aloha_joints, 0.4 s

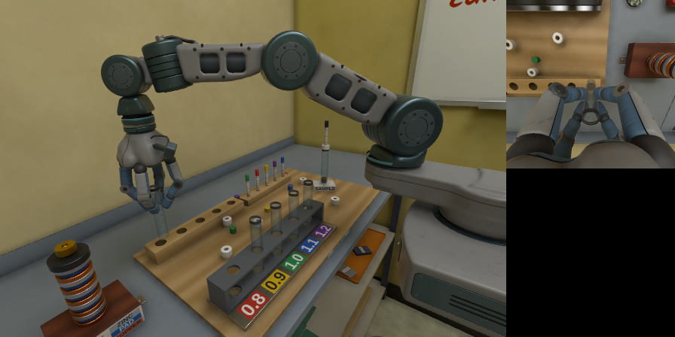R joints 6 -48 53 45 0 81 -2, 616 327 165, 0 0 -100, 73 68 0, 18, tips 0 -19 157, 20 0 157, 0 18 157, -17 0 157. Torso joints 593. Base. Camera 131 575 424, 59 -72 -36, -78 -62 -6
[0.110, -0.833, 0.927, 0.790, 0.000, 1.422, -0.028, 0.11, 0.000, -0.019, 0.157, 0.020, 0.000, 0.157, 0.000, 0.018, 0.157, -0.017, 0.000, 0.157, 0.593, 0.000, 0.000, 0.000]

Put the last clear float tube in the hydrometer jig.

[0.357, -1.247, 0.717, 1.082, -0.004, 1.343, 0.145, 0.02, 0.000, -0.007, 0.152, 0.002, 0.000, 0.148, 0.000, 0.002, 0.148, 0.000, 0.000, 0.148, 0.593, 0.000, 0.000, 0.000]
